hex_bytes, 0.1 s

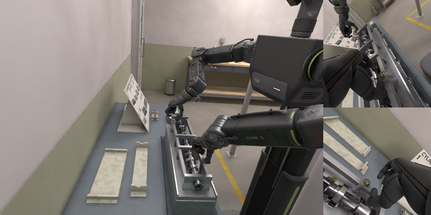R 98 420 863, 0 100 0, -100 0 -4, 14, tips 14 21 90, 14 58 91, 5 36 62, -9 34 55, -18 33 50. L 189 427 551, 0 100 0, 17 0 -99, 14, tips 14 -21 90, 14 -58 92, 5 -37 62, -9 -34 55, -18 -33 49. Base. Camera 1454, 3 40 92, 100 -8 0

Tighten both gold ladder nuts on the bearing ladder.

800800800800800800D208008008008008008008008008008008008008008008007EF7FA7F3800800800D31800800800800800800800800800800800800800800800800800800
